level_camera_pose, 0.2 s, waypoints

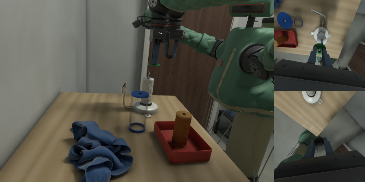R 171 113 919, 0 100 0, -86 0 51, 29. L 80 119 738, 1 100 0, -4 0 100, 19. Base. Camera 339, 3 32 95, 100 -8 0
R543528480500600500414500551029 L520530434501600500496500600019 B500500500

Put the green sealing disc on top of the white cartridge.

R543528480500600500414500551001 L516533436500600500496500600000 B500500499
